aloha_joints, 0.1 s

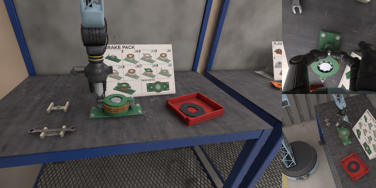R joints 34 67 11 100 -36 17 1, 629 -263 79, 0 1 -100, 100 6 0, 7, tips 0 -16 157, 30 99 174, 0 14 160, -30 98 175. Torso joints 891. Base. Camera -1 -283 447, 84 -24 -49, -25 -97 4
[0.593, 1.172, 0.196, 1.740, -0.622, 0.295, 0.023, 0.04, 0.000, -0.016, 0.157, 0.030, 0.099, 0.174, 0.000, 0.014, 0.160, -0.030, 0.098, 0.175, 0.891, 0.000, 0.000, 0.000]

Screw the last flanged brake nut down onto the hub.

[0.539, 1.165, 0.130, 1.741, -0.448, 0.269, 0.268, 0.00, 0.000, -0.011, 0.155, 0.030, 0.095, 0.176, 0.000, 0.006, 0.156, -0.030, 0.095, 0.176, 0.891, 0.000, 0.000, 0.000]
